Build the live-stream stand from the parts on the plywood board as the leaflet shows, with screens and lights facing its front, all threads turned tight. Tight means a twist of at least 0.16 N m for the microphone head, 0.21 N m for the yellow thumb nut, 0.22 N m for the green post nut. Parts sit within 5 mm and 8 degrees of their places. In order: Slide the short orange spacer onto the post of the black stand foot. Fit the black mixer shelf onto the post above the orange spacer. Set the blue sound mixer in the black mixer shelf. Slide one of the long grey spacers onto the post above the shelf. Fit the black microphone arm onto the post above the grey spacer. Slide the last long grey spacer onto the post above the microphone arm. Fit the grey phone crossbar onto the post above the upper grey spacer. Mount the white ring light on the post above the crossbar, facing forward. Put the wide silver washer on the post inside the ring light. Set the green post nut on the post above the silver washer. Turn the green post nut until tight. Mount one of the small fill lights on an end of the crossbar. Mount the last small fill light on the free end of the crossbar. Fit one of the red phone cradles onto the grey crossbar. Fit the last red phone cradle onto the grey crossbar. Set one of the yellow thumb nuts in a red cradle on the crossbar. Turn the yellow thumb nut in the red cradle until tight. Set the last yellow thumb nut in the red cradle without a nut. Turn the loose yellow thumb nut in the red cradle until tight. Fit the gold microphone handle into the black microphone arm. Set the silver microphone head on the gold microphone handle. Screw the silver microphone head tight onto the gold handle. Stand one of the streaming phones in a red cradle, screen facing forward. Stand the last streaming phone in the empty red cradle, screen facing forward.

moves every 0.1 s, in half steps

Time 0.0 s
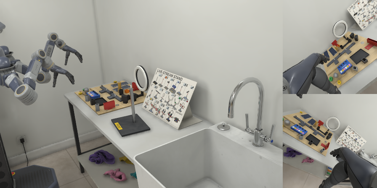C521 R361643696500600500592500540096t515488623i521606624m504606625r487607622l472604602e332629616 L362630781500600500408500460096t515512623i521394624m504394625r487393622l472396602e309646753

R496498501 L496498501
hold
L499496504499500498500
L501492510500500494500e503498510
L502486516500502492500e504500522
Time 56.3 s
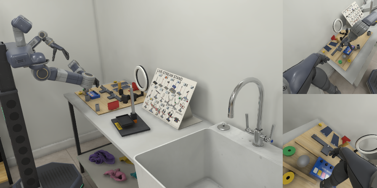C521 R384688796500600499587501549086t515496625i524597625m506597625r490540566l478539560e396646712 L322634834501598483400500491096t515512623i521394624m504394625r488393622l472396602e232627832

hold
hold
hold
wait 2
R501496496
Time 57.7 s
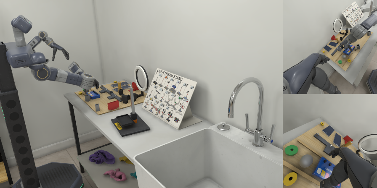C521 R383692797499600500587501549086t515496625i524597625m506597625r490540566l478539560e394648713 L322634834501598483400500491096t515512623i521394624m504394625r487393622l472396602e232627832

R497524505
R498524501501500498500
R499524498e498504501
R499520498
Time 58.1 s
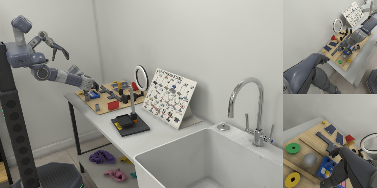C521 R383697798500600500587500549086t515496625i524597625m506597625r490540566l478539560e393650714 L322634834501598483400500491096t515512623i521394624m504394625r487393622l472396602e232627832

R499510498
R499502496
hold
hold
Rt500503500i500495500m500496500
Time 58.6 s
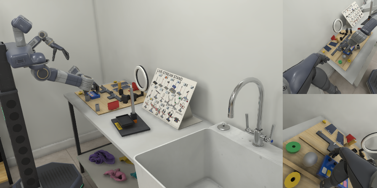C521 R383699798500600500587500549086t515496625i524597625m506597625r490540566l478539560e393651713 L322634834501598483400500491096t515512623i521394624m504394625r488393622l472396602e232627832

Rt500504500i500494500m500495500
Ri500494500
Rt500503500i500494501m500495500
Rt500503500i500494501m500495500
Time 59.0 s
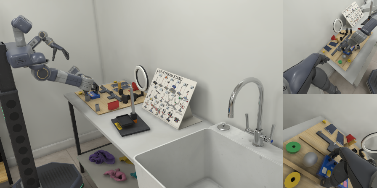C521 R383699798500600500587500549074t515501625i524590626m506591625r490540566l478539560e393651713 L322634834501598483400500491096t515512623i521394624m504394625r487393622l472396602e232627832

Rt500503500i500494500m500495500
Rt500503500i500502500m500495500
Rt500499500m500495500
Ri499500500m500500499
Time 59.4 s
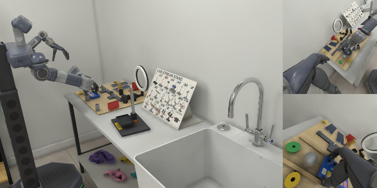C521 R383699798500600500587500549072t515501625i524590626m506587626r490540566l478539560e393651713 L322634834501598483400500491096t515512623i521394624m504394625r487393622l472396602e232627832

Rt500509500i499493499m500496499r500500499l501500499
Rt501521500i499488500m500492499r500500497l501500497
Rt501528498i499486499m500487498
Rr500500497
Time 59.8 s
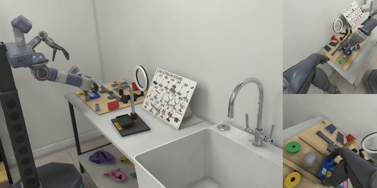C521 R383699798500600500587500549066t515504625i523586625m506586625r490540563l479539557e393651713 L322634834501598483400500491096t515512623i521394624m504394625r487393622l472396602e232627832

Rt501527498i499486499m500486498r500500497l501501497
hold
Rr500500497
Rr500501497l500500498
hold
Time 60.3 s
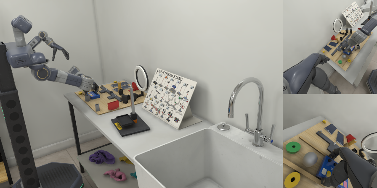C521 R383699798500600500587500549066t515504625i523585625m507586625r490540559l479540554e393651713 L322634834501598483400500491096t515512623i521394624m504394625r488393622l472396602e232627832

R499486498r500501497l500500498
R499472498
R500456494
R501444489500502500500r500501499l500501499
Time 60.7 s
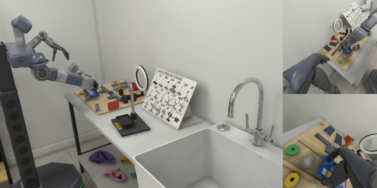C521 R383692798500600500587500549066t515504625i523585625m507586625r490541557l479540552e394649714 L322634834501598483400500491096t515512623i521394624m504394625r487393622l472396602e232627832

R508438483e514472498
R511444474e518472489
R518452466r499501499l500501499
R521460457
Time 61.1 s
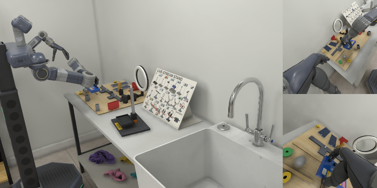C521 R386681792500600500588499548066t515504625i523585625m507586625r490542556l478541551e397644711 L322634834501598483400500491096t515512623i521394624m504394625r487393622l472396602e232627832

R528466444500502500500
R533474433
R538484421498502501500e519500424
R544490413498504501500e515500413
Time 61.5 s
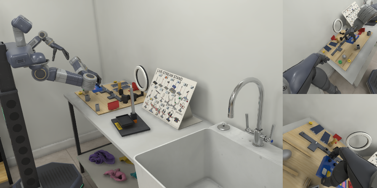C521 R394676777500600500589500547066t515504625i523585625m507586625r490542556l478542551e402644697 L322634834501598483400500491096t515512623i521394624m504394625r488393622l472396602e232627832

R545494409e509504404
R545496409499502498500e500508401
R547496408499504498500e491506399
R547496408e484504397
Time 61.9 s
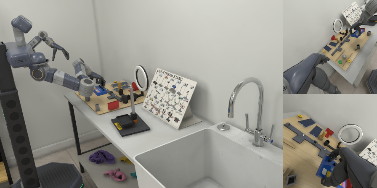C521 R405675757501600500590499544066t515504625i523585625m507586625r490542556l478542551e401645674 L323634834501598483400500491096t515512623i521394624m504394625r488393622l472396602e232627832

R545496409498504501500e477504401
R545496409e468506405
R547496408500504500500e459502405
R545496409500504500500e455500411
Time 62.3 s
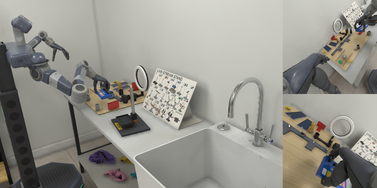C521 R415675737500600500591500542066t515504625i523585625m507586625r490542556l478542551e394647652 L323634834501598483400500491096t515512623i521394624m504394625r487393622l472396602e232627832

R545494409498504499500e450500418
R548494410e448498425
R546496411500504500500e444500432
R545496409500504500500e444498441
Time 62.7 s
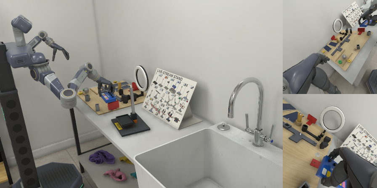C521 R426674717500600500592500540066t515504625i523585625m507586625r490542556l478542551e382647635 L323634834501598483400500491096t515512623i521394624m504394625r487393622l472396602e232627832

R545494409499504498500e447496450
R547494408499504498500e448496456
R545496409e453496465
R546496411500504500500e461494471
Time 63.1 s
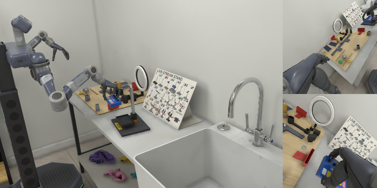C521 R436674697501600500593499538066t515504625i523585625m507586625r490542556l478542551e370646625 L323634834501598483400500491096t515512623i521394624m504394625r487393622l472396602e232627832

R546494411e466494476
R546494411499502498500e472494481
R544498411499502498500e477494486
R543500414e485492490
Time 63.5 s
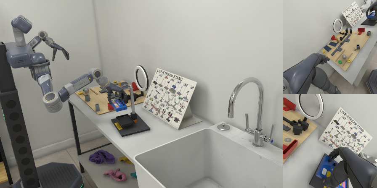C521 R447673677501600500593499536066t515504625i523585625m507586625r490542556l478542551e364645621 L323634834501598483400500491096t515512623i521394624m504394625r487393622l472396602e232627832

R538508421498504499500e490496494
R533516433e493502498
R525526447
R520532459
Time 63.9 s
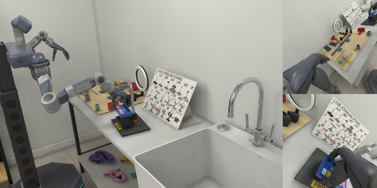C521 R454678664502600500594499535066t515504625i523585625m507586625r490542556l478542551e362645620 L323634833501598483400500491096t515512623i521394624m504394625r487393622l472396602e232627832

R511534474
R503530489
R499518496
hold
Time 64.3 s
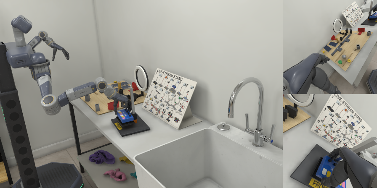C521 R455684661502600500594499535066t515504625i523585625m507586625r490542556l478542551e360649621 L323634833501598483400500491096t515512623i521394624m504394625r487393622l472396602e232627832

hold
hold
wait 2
R497496503
hold
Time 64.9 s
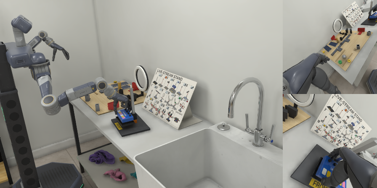C521 R455684662502600499594499535066t515504625i523585625m507586625r490542556l478542551e360649621 L323634833501599483400500491096t515512623i521394624m504394625r487393622l472396602e232627832

hold
hold
R498506501502502499500
R496512501
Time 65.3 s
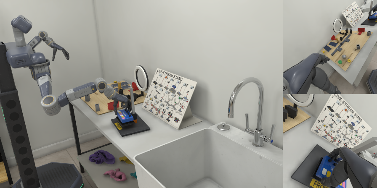C521 R455685662502600500594498534066t515504625i523585625m507586625r490542556l478542551e360649621 L323634833501598483400500491096t515512623i521394624m504394625r487393622l472396602e232627832

R496510501
hold
R498502501
R498504501
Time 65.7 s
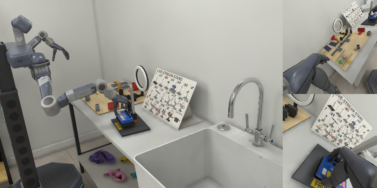C521 R455687662502600500594498534066t515504625i523585625m507586625r490542556l478542551e360651622 L323634833501598483400500491096t515512623i521394624m504394625r487393622l472396602e232627832

R500504500
R500502500
R498500499
R495500497
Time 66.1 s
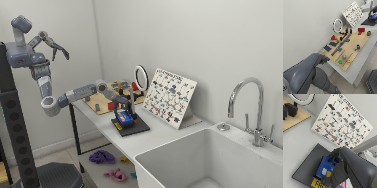C521 R455688662502600500594498534066t515504625i523585625m507586625r490542556l478542551e360651622 L323634833501598483400500491096t515512623i521394624m504394625r487393622l472396602e232627832

hold
R499498498
R501502498
R499506498e502496499
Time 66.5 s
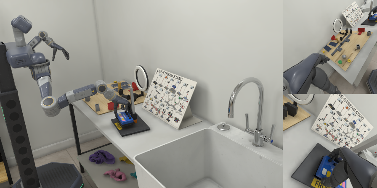C521 R455689662502600500594498534066t515504625i523585625m507586625r490542556l478542551e359651622 L323634833501598483400500491096t515512623i521394624m504394625r487393622l472396602e232627832

R498508501
R498506499
R496504501
hold
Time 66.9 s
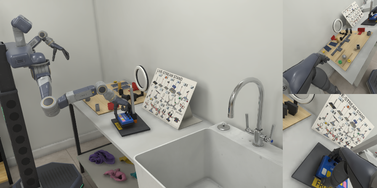C521 R455690662502600500594498534066t515504625i523585625m507586625r490542556l478542551e359652622 L323634833501598483400500491096t515512623i521394624m504394625r487393622l472396602e232627832

R496498501
R496498501
R499498502
R501498502
R500498500
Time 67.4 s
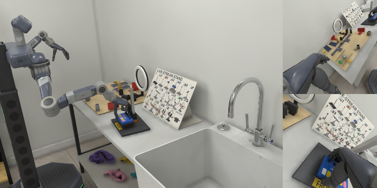C521 R455690662502600500594498534066t515504625i523585625m507586625r490542556l478542551e359652622 L323634833501598483400500491096t515512623i521394624m504394625r487393622l472396602e232627832

R499498498
hold
R498498499
hold
R498498499
Rt500527497i500487499m499486497r500501500
hold
Rt500514500i500493500m499493499
Rt501500500i499500500m501500500r500499500
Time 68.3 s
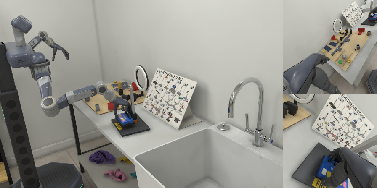C521 R455690662502600500594498534069t515502624i523586625m507586625r490543556l478542551e359652622 L323634834501598483400500491096t515512623i521394624m504394625r488393622l472396602e232627832

Rt500499500i499502500m500502500
Rt500498500i500503500m500503500
Rt500497500i500504500m500504500
Rt500495500i500508500m500507500r500499502l500499501
Rt500496500r500499506l500499503
Rt500500501i500504500r500499505l501498506
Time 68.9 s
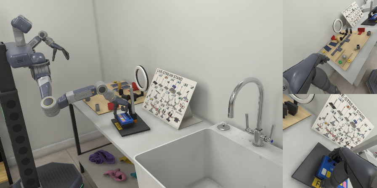C521 R455690662502600500594498534081t515497624i523594625m507593625r490541558l478541552e359652622 L323634834501598483400500491096t515512623i521394624m504394625r487393622l472396602e232627832

R498496499t500502500l501499504
R493486498r500500502
R490476494r500500502l500500502
R490470492
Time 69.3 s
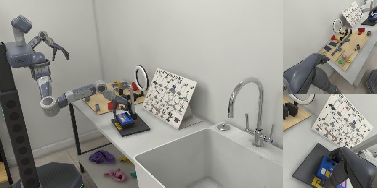C521 R454687661502600500594498534080t515499625i523595625m506594625r490541562l478540556e358651622 L323634834501598483400500491096t515512623i521394624m504394625r487393622l472396602e232627832

R488464493r500500502
R486458494r500500502l500500502
R486458494r500500502e496476487
R488466493r500500502
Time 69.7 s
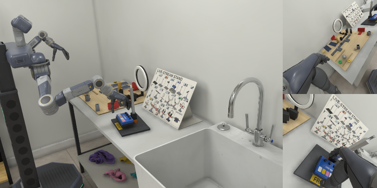C521 R452679660502600500594498534080t515499624i523595625m506594625r490541565l478539558e357647619 L323634834501598483400500491096t515512623i521394624m504394625r487393622l472396602e232627832

R490478494501500502500l501500501
hold
hold
hold
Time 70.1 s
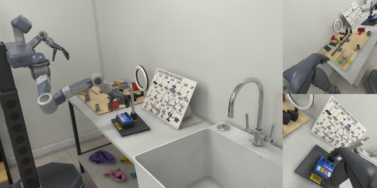C521 R451676659501600500594499534080t515499624i523595625m506594625r490541566l479539559e357646618 L323634834501598483400500491096t515512623i521394624m504394625r488393622l472396602e232627832

hold
R490500515502498499500t500504500i500496500m500496500r500499500
R480502533504496501500t500512500i500488500m500488500
R468504550507492502500t500512500m500488500
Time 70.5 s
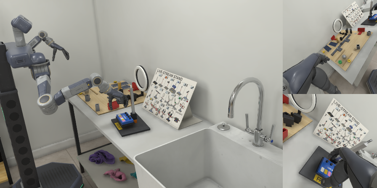C521 R448677664501600502593498536066t515506625i523587626m506587625r490540566l479539559e357647619 L323634833501598483400500491096t515512623i521394624m504394625r488393622l472396602e232627832

R458506567509490504500t500511500i500489500m500488500e495512504
R451506580512486507500t500510500i500489500m500490500
R447508585517484508500t500508500i500495500m500495500
R445508588517482510500t500502500i500495500m500496500
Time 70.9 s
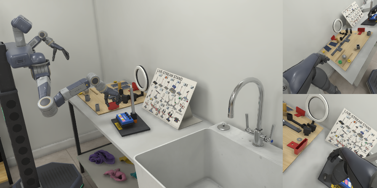C521 R437679682495599513589499545044t515517625i523577626m506576625r490540566l479539559e356651621 L323634834501598483400500491096t515512623i521394624m504394625r487393622l472396602e232627832

R447508587519480509500t500503500m500498500e507522517
R449510587520478511500t500504499i500496499m500497499e509520516
R447510587520476513500t500502500i500499500m500499500e514522519
R447508587521476515500t500506499i500496499m500496499e519524524
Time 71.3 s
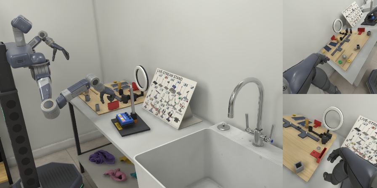C521 R425681703483595525580499560039t515520624i523574625m506574625r490540566l479539559e358656624 L323634834501598483400500491096t515512623i521394624m504394625r488393622l472396602e232627832

R449508587519476516500t500499500i500501500m500500501e522524527
R450510589517476516500e525522530
R448510589517476518500e527522532
R450510589517478518500m500501500e530522535
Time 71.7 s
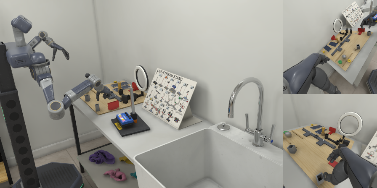C521 R413683723465588532568500574039t515520624i523574625m506574626r490540566l479539559e363661631 L323634834501598483400500491096t515512623i521394624m504394625r487393622l472396602e232627832

R450510589517478518500e532522539
R450510589515478517500e533520543
R449510587513480517500e534518547
R448510589511482518500e535516551
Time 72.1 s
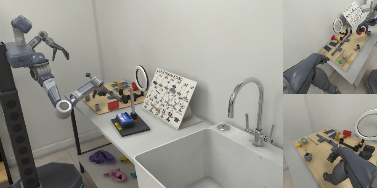C521 R402685743448579534555500584040t515519624i523574625m506574625r490540566l479539559e371665640 L323634834501598483400500491096t515512623i521394624m504394625r487393622l472396602e232627832

R450510589511482516500e533516553
R452510582508486512500e531514552
R458508572507490509500e525510547
R467504555504492507500
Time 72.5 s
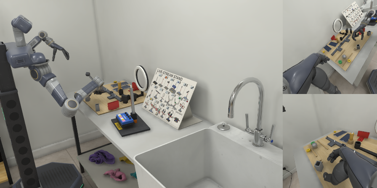C521 R391687760438572532545500589040t515519624i523574625m506574625r490540566l479539559e378668651 L323634834501598483400500491096t515512623i521394624m504394625r487393622l472396602e232627832

R477502536503496503500
R488500516502500501500
hold
R499500498
hold
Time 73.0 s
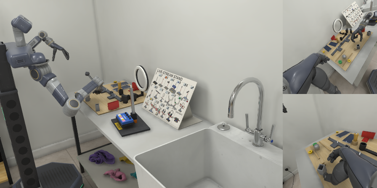C521 R389687764437571532545500589040t515519624i523574625m506574625r490540566l479539559e379669655 L322634834501598483400500491096t515512623i521394624m504394625r487393622l472396602e232627832

hold
hold
hold
R501500496
hold
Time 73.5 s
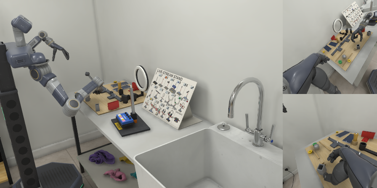C521 R389687764437571532545500589040t515519624i523574625m506574625r490540566l479539559e379669655 L322634834501598483400500491096t515512623i521394624m504394625r487393622l472396602e232627832

hold
hold
R488502503
R477504508
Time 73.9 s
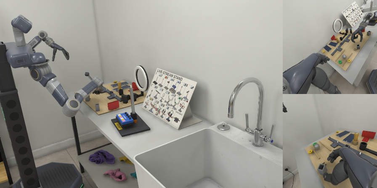C521 R388688764437571532545500589040t515519624i523574625m506574625r490540566l479539559e378669655 L323634834501598483400500491096t515512623i521394624m504394625r487393622l472396602e232627832

R472506512500498500500
R472508512
R474512509
R477514508
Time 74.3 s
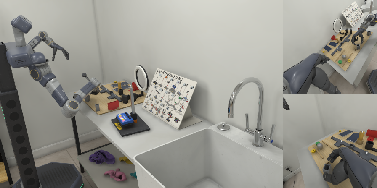C521 R382690767436571531544500590040t515519624i523574625m506574625r490540566l479539559e377671656 L322634834501598483400500491096t515512623i521394624m504394625r487393622l472396602e232627832

R487516504
R492520500
R498522499e496504499
R499520498
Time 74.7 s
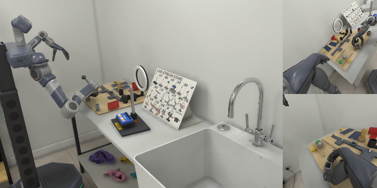C521 R381695768436571531544500590040t515519624i523574625m506574625r490540566l479539559e375673656 L322634834501598483400500491096t515512623i521394624m504394625r487393622l472396602e232627832

hold
hold
hold
Rt500504501i500496501m500495500
R499500498
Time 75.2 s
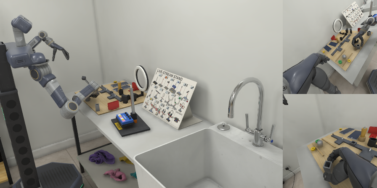C521 R381695768436571531544500590036t515521625i523573626m506572625r490540566l479539559e375673656 L322634834501598483400500491096t515512623i521394624m504394625r487393622l472396602e232627832

Rt500505500i500496500m500495500
Rt500506500i500494500m500495500
Rt500506500i500494500m500495500
Ri500495500m500495500
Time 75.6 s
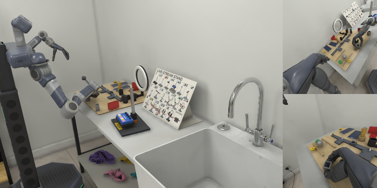C521 R381696768436571531544500590024t515527625i523566626m506566626r490540566l479539559e375673656 L322634834501598483400500491096t515512623i521394624m504394625r488393622l472396602e232627832

Rt500505500i500494500m500494500
Rt500504499i500497499m500498499
Rt500510497i500495498m500497498r500501498l500500498
Rt501516495i499494498m499495497r500500497
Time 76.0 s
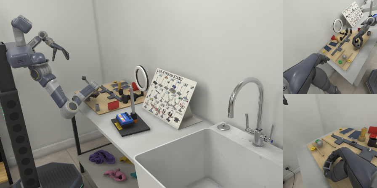C521 R381696768436571531544500590022t515528625i524565625m507565625r490540565l479540558e375673656 L322634834501598483400500491096t515512623i521394624m504394625r487393622l472396602e232627832

Rt501516495m499494497l501500497
Ri499492498m499492497r500500497
Rr500500497l501501498
Rl500500498
Rr500500497l500500498
